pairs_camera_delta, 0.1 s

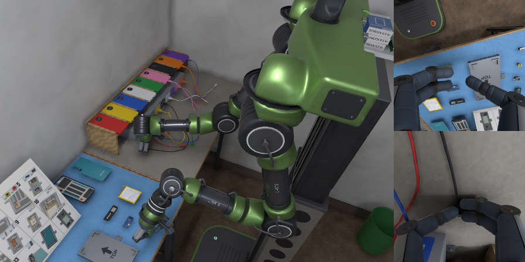R -246 85 1434, -15 69 71, -19 68 -71, 3, tips 0 -10 129, 12 10 131, -12 10 131. L -158 344 996, -16 71 69, -66 44 -61, 18, tips 0 18 129, 12 -17 131, -12 -17 131. Base. Camera 1063, 9 -73 -68

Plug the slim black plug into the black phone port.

R: position x=+0 y=+1 z=+1 grip=-3 thumb thumb_x=+0 thumb_y=+5 thumb_z=-2 index index_x=+0 index_y=-5 index_z=-2 middle middle_x=+0 middle_y=-3 middle_z=-2 | L: position x=+0 y=+0 z=+0 rotation rx=+0.0 ry=+0.0 rz=+0.0 grip=-1 thumb thumb_x=+0 thumb_y=+0 thumb_z=+0 index index_x=+0 index_y=+1 index_z=+0 middle middle_x=+0 middle_y=+0 middle_z=+0 | base forward=+0 left=+0 turn_left=+0.0
